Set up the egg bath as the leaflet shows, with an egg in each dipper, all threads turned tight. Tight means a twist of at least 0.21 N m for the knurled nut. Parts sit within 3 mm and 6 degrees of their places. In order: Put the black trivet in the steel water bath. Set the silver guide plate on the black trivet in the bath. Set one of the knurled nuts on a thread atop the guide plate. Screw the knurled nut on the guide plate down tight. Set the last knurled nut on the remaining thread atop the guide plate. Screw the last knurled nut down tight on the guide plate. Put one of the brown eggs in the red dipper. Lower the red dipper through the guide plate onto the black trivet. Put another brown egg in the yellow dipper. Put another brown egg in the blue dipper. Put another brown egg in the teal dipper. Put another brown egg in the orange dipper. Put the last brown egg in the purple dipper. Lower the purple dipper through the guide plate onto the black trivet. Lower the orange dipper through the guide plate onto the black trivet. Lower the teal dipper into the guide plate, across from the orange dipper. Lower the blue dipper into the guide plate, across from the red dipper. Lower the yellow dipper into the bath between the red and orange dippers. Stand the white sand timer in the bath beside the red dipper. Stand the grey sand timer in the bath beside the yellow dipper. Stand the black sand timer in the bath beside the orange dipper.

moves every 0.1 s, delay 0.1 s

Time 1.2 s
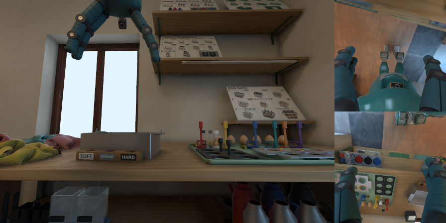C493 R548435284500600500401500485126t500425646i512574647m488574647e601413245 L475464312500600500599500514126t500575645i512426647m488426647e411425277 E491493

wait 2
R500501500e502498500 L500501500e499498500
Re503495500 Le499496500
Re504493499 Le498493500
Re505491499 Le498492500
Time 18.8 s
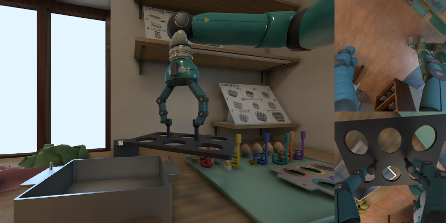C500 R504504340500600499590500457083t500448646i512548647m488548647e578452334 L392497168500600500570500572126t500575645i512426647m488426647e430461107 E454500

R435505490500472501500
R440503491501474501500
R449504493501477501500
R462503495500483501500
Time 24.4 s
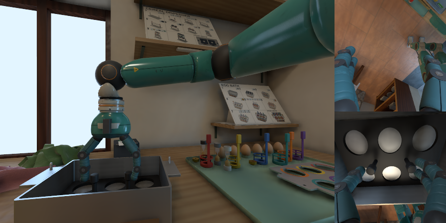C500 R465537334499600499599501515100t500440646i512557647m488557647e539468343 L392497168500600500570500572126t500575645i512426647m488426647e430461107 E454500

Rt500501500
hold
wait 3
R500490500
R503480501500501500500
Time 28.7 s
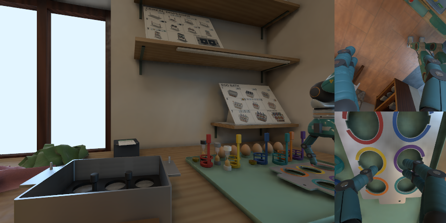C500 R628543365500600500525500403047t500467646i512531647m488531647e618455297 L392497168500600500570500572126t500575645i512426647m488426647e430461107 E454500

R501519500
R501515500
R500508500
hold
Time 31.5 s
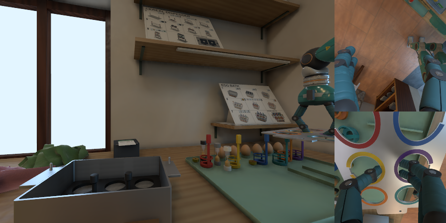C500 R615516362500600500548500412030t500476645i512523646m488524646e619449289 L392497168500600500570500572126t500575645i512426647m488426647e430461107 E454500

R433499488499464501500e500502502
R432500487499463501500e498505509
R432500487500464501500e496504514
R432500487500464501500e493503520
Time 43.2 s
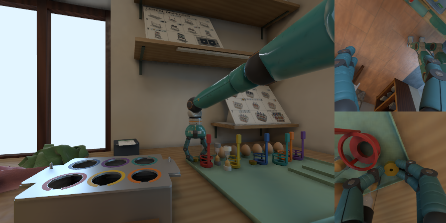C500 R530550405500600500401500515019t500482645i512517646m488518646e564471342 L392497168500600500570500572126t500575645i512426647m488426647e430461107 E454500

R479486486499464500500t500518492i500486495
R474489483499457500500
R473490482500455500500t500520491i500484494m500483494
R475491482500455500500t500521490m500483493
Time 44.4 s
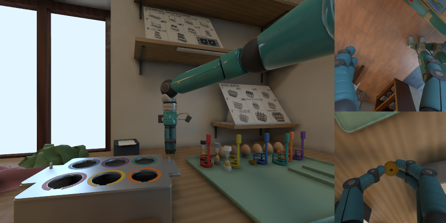C500 R500535385500600500507500400018t500482644i512517646m488518646e559463342 L391497168500600500570500572126t500575645i512426647m488426647e430461107 E454500

R474491482500455501500
R474490483499455500500
R474490483499455500500
R474491482500455500500e485495500
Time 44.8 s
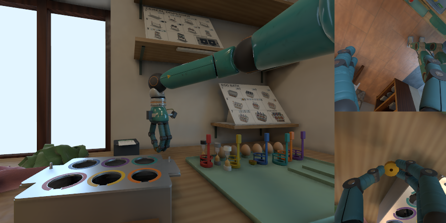C500 R489531377500600500567500426018t500482644i512517646m488518646e554463343 L392497168500600500570500572126t500575645i512426647m488426647e430461107 E454500

R474491482500456500500
R474490482499455500500
R475491483499455500500
R474491483500455500500
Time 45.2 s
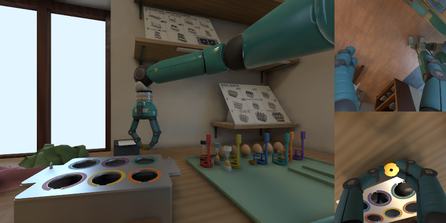C500 R478527369500600500599500484018t500482644i512517646m488518646e547462343 L391497168500600500570500572126t500575645i512426647m488426647e430461107 E454500

R474491482500455500500
R474490482499455500500
R474490482499455500500
R474490482500455500500
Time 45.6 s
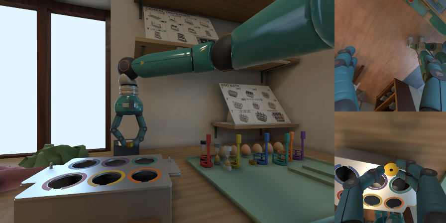C500 R467523362500600500587500549018t500482644i512517646m488518646e539462343 L392497168500600500570500572126t500575645i512426647m488426647e430461107 E454500

R474491482500455500500e478495495
R474491482500455500500e477496495
R474490482500455500500e477498494
R474491482499455500500
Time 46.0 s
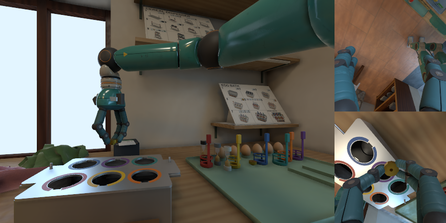C500 R456519354500600500538500593018t500482644i512517646m488518646e529461341 L392497168500600500570500572126t500575645i512426647m488426647e430461107 E454500

R474489483499455500500t500520491i500483493m500482493
R475493482500455500500
R474490482500455500500
R474490482500455500500
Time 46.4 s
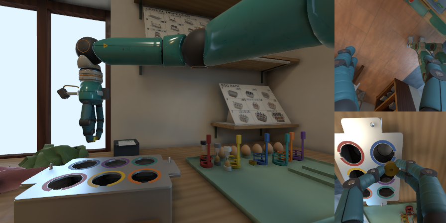C500 R445515346500600500472500596018t500482644i512517646m488518646e519462337 L391498168500600500570500572126t500575645i512426647m488426647e430461107 E454500

R474492482500455500500
R475496483500456500500
R476501484500458500500
R484510489500471500500
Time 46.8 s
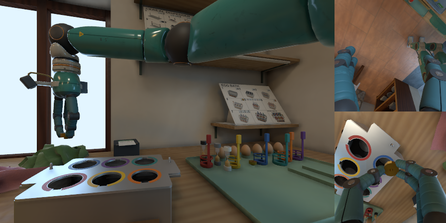C500 R433512338500600500419500559018t500482644i512517646m488518646e508462332 L392498168500600500570500572126t500575645i512426647m488426647e430461107 E454500

R492516494500486500500
R498513498500495500500
hold
hold
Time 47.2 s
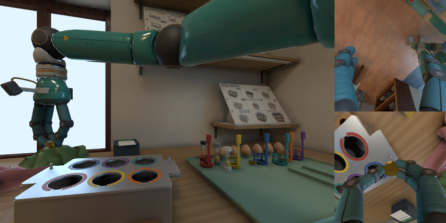C500 R429517335500600500406500534018t500482644i512517646m488518646e503464330 L392498168500600500570500572126t500575645i512426647m488426647e430461107 E454500

hold
R500506499
R499512498
R499514498
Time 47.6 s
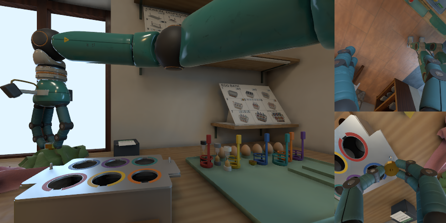C500 R429519335500600500406500534018t500482644i512517646m488518646e503465330 L392498168500600500570500572126t500575645i512426647m488426647e430461107 E454500

R499513498
R500511498
R500509499
R500505500
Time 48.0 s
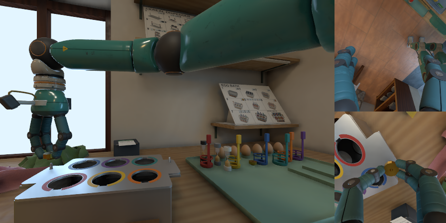C500 R429524334500600500406500534018t500482644i512517646m488518646e503468331 L392498168500600500570500572126t500575645i512426647m488426647e430461107 E454500

hold
R500500499
hold
R500500500
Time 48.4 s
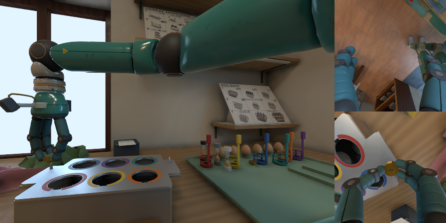C500 R429525334500600500406500534018t500482644i512517646m488518646e503468331 L392498168500600500570500572126t500575645i512426647m488426647e430461107 E454500

R500502500
R500504500
R500505500
R500504500
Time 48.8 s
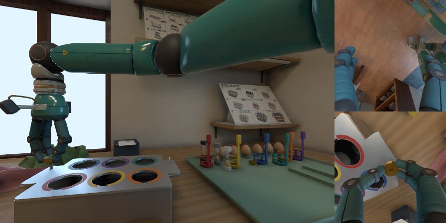C500 R429526334500600500406500534018t500482644i512517646m488518646e503469331 L392498168500600500570500572126t500575645i512426647m488426647e430461107 E454500

R500504500
R500505499
R500505499
R500504500
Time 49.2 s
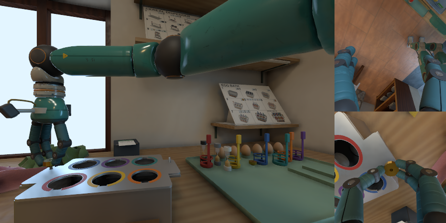C500 R429528334500600500406500534018t500482644i512517646m488518646e503470331 L392498168500600500570500572126t500575645i512426647m488426647e430461107 E454500

R500503499
R500499499
hold
R500499499
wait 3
R500499499500522500500t500517493i500485494m500484494
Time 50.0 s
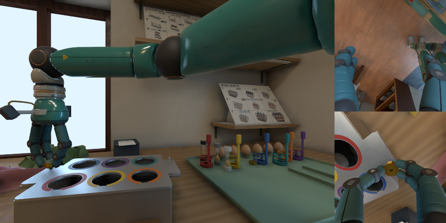C500 R429529334500600500406500534018t500482644i512517646m488518646e503470331 L392498168500600500570500572126t500575645i512426647m488426647e430461107 E454500

R500499498500544500500t500514495i500488496m500487495
R500499498500554500500t500511496i500490496m500488496
R500499498500555500500t500510497i500491497m500490496
R500499499500555501500t500509497i500492497m500491497
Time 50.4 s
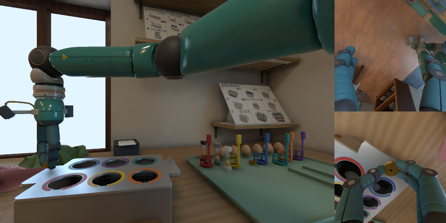C500 R428529334500600500435500576019t500482645i512517646m488518646e503470331 L392498168500600500570500572126t500575645i512426647m488426647e430461107 E454500

R500499499500555501500t500508498
R500500499500555500500t500507498i500492498
R500500499500555500500i500493498m500491497
R500500499500556500500t500506498m500492497
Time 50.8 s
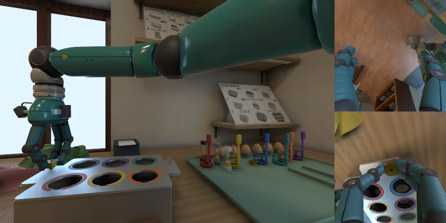C500 R428529334500600500509500600020t500481645i512518646m488518646e503470330 L392498168500600500570500572126t500575645i512426647m488426647e430461107 E454500

R500500499500555500500
R500500499500555500500
R500500499500555500500e499494499
R500499499500555500500
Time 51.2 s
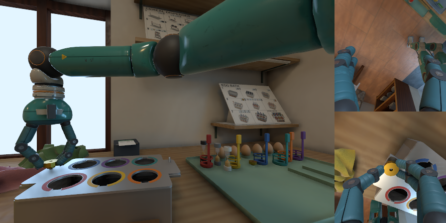C500 R428529334500600500578500562020t500481645i512518646m488518646e503470330 L392498168500600500570500572126t500575645i512426647m488426647e430461107 E454500

R500500499501556500500m500493498
R500500499501556500500i500494498
R501500499500555500500
R501500499500555501500
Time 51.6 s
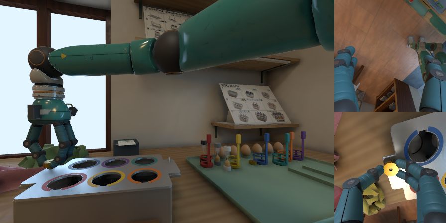C500 R428529334500600500599500486020t500481645i512517646m488518646e502468330 L392497168500600500570500572126t500575645i512426647m488426647e430461107 E454500

R500500499500555500500
R500500499500555500500
R501500499500555500500
R501500499500555500500
